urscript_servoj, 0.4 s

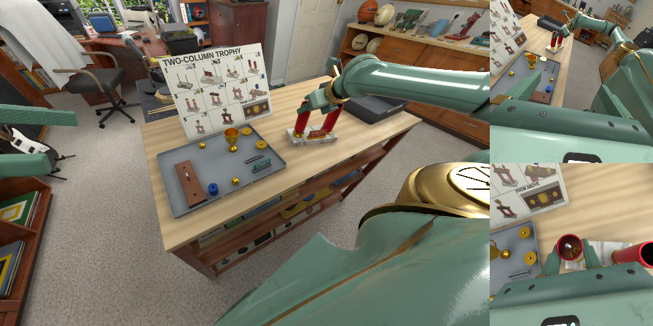R joints 84 103 -76 118 85 -58 -129, 475 -525 141, 64 -11 -76, -18 -98 0, 38. L joints 71 32 -26 112 -94 96 -45, 429 58 328, -17 -92 -37, -98 12 15, 110. Torso joints 245. Camera 170 -45 456, 54 -38 -76, -58 -82 0
servoj([1.4617, 1.7920, -1.3183, 2.0649, 1.4920, -1.0182, -2.2505]) # right
rq_move(167) # right
servoj([1.2469, 0.5623, -0.4608, 1.9612, -1.6394, 1.6789, -0.7881]) # left
rq_move(0) # left
set_torso([0.245])

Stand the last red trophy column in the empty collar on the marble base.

servoj([1.4534, 1.7912, -1.3310, 2.0648, 1.4693, -0.9969, -2.2460]) # right
rq_move(190) # right
